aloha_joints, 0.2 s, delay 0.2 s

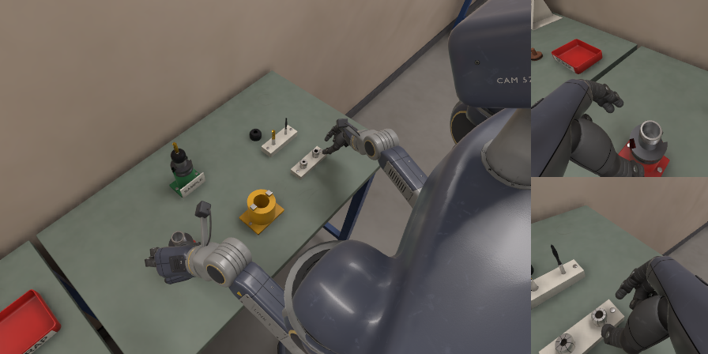R joints 30 -16 -8 106 -1 -42 48, 436 -303 83, 48 30 -82, 52 -85 0, 23, tips 15 20 124, 15 72 125, 6 43 74, -10 40 66, -21 39 60. L joints 7 -10 -3 118 -16 -62 66, 455 247 164, 46 -30 -84, -54 -84 0, 78, tips 15 -1 125, 24 -93 126, 6 -94 125, -10 -40 66, -22 -39 60. Torso joints 768. Base. Camera 56 350 962, 40 -40 -82, -72 -69 -1
[0.114, -0.176, -0.061, 2.065, -0.272, -1.087, 1.160, 0.81, 0.015, -0.001, 0.125, 0.024, -0.093, 0.126, 0.006, -0.094, 0.125, -0.010, -0.040, 0.066, -0.022, -0.039, 0.060, 0.522, -0.286, -0.140, 1.857, -0.024, -0.725, 0.834, 0.24, 0.015, 0.020, 0.124, 0.015, 0.072, 0.125, 0.006, 0.043, 0.074, -0.010, 0.040, 0.066, -0.021, 0.039, 0.060, 0.768, 0.000, 0.000, 0.000]

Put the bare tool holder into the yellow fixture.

[0.096, -0.152, -0.098, 1.898, -0.346, -0.968, 1.269, 0.81, 0.015, 0.000, 0.125, 0.024, -0.093, 0.126, 0.006, -0.094, 0.125, -0.010, -0.040, 0.066, -0.021, -0.039, 0.060, 0.522, -0.287, -0.140, 1.858, -0.024, -0.725, 0.834, 0.25, 0.015, 0.020, 0.124, 0.015, 0.074, 0.125, 0.007, 0.044, 0.074, -0.010, 0.041, 0.066, -0.021, 0.039, 0.060, 0.768, 0.000, 0.000, 0.000]
